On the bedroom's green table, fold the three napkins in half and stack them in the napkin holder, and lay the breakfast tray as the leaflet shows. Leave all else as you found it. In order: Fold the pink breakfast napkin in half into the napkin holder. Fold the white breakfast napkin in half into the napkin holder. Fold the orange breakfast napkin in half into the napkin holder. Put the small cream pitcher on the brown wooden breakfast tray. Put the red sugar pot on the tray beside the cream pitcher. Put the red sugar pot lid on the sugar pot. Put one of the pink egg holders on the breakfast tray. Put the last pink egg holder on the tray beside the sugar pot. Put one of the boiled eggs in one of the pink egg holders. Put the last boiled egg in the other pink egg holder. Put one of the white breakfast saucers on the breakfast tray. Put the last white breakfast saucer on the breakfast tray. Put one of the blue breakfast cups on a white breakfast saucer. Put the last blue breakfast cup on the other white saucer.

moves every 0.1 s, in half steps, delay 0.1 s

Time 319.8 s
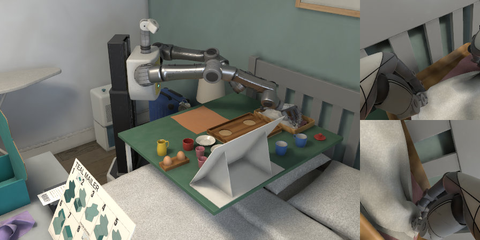C528 R661740685545583466576485563000t518547632i525562635m507562635r489559631e543666704 L638733726523592468406513470000t519448631i522435636m506442634r489444632e552680810

Rt501512495r500499500 Lt503472483
Rt501513495r500499500 Lt503472483
R495492503t501513495i499489496m499495498r500498500 Lt503472483
R495488503t501513495 Lt503472483
R496486501t501513495 Lt503472483
R497484503501498498500t501513495 Lt503472483
R498478506502498499500t501513494 Lt503472483
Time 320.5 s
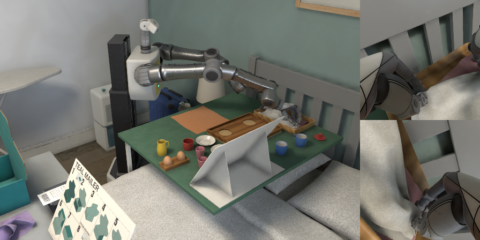C528 R661738685545583466576485563000t518548632i526561635m506561635r489557631e543664704 L638734726523592468406513470000t519448631i522435636m506442634r489444632e552680810

R500474506504498499500t501513494 Lt503472483
R500472506505498497500t501513494 Lt503472483
R500474508507498498500t501513495 Lt503472483
R500476508507498498500t501513495 Lt503472483
R500476508507498498500t501513495 Lt503472483
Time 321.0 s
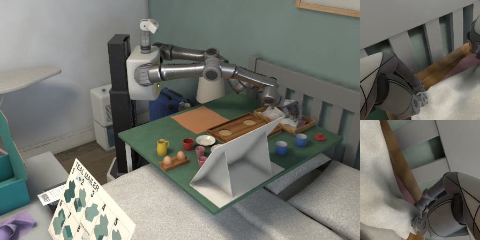C528 R662732687547583471575480564000t518548632i526561635m506561634r489557631e542662702 L638733726523592468406513470000t519448631i522435636m506442634r489444632e552680810

R500476506507498498500t501513494 Lt503472483
R500474508507498498500t501513494 Lt503472483
R498476508506498500500t501513494 Lt503472483
R498476508506498500500t501513495 Lt503472483
Rt501513495 Lt503472483
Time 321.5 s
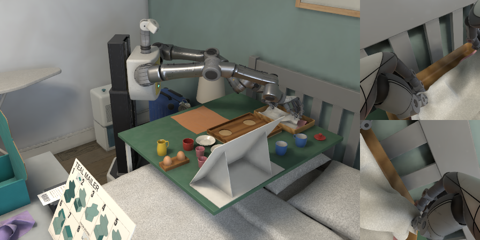C528 R663727688548584477573476564000t518548632i526561635m506561634r489557631e542661701 L638733726523592468406513470000t519448631i522435636m506442634r489444632e552680810

Rt501513495 Lt503472483
Rt501513494 Lt503472483
Rt501513494 Lt503472483
Rt501513494 Lt503472483
R497496503501500498500t501513494 Lt503472483
R501496504t501513495 Lt503472483
